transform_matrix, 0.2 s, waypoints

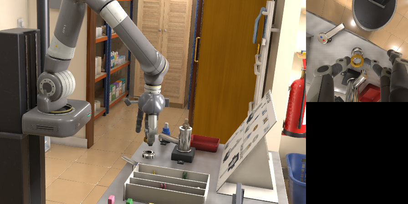R 457 -75 81, -1 0 -100, -31 95 0, 35, tips 0 -30 176, 30 95 176, 0 29 178, -30 94 176. Camera 648 -1448 604, -13 95 -27, 99 15 6
matrix: -0.952 -0.306 -0.009 0.457 -0.306 0.952 0.000 -0.075 0.009 0.003 -1.000 0.081; gripper: 0.035; thumb: 0.000 -0.030 0.176; index: 0.030 0.095 0.176; middle: 0.000 0.029 0.178; ring: -0.030 0.094 0.176

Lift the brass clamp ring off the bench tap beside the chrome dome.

matrix: -0.951 -0.310 -0.003 0.458 -0.310 0.951 0.000 -0.075 0.003 0.001 -1.000 0.050; gripper: 0.020; thumb: 0.000 -0.012 0.169; middle: 0.000 0.000 0.167; ring: -0.030 0.094 0.177
